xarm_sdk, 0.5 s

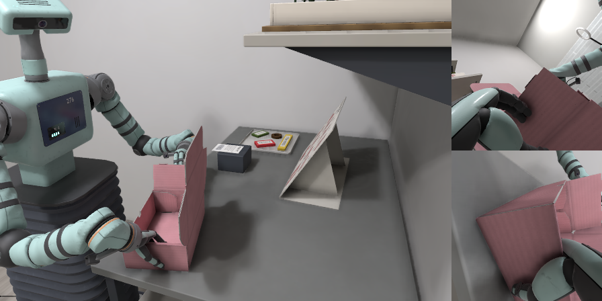R 503 -226 23, 50 5 -86, -12 99 -1, 4, tips 12 29 104, 19 45 105, 3 46 105. L 440 51 116, 25 -73 -64, -20 61 -77, 48, tips 13 -9 104, 18 -69 105, 4 -69 105. Base. Camera 842 -782 578, -26 88 -39, 96 27 -3
right.set_servo_cartesian([503.2, -226.0, 22.6, -179.5, 30.4, -173.0])
right.set_gripper_position(42)
right.move_thumb(12.4, 28.5, 103.8)
right.move_index(18.7, 44.6, 105.4)
right.move_middle(3.1, 45.5, 105.2)
left.set_servo_cartesian([439.6, 50.6, 116.0, -129.7, 0.1, -161.3])
left.set_gripper_position(505)
left.move_thumb(13.0, -8.9, 104.4)
left.move_index(17.9, -69.5, 105.3)
left.move_middle(3.5, -69.3, 105.3)
base.move(0.0, 0.0, 0.0)

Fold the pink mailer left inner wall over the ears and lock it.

right.set_servo_cartesian([503.8, -226.4, 18.1, -179.7, 30.7, -173.1])
right.set_gripper_position(0)
right.move_thumb(16.1, 51.4, 93.8)
right.move_index(17.0, 32.6, 100.0)
right.move_middle(3.7, 38.4, 102.1)
left.set_servo_cartesian([447.9, 7.8, 117.1, -140.0, 0.4, -166.9])
left.set_gripper_position(510)
left.move_thumb(12.9, -9.1, 104.4)
left.move_index(17.9, -69.7, 105.3)
left.move_middle(3.6, -69.5, 105.4)
base.move(-0.1, 0.1, 0.0)
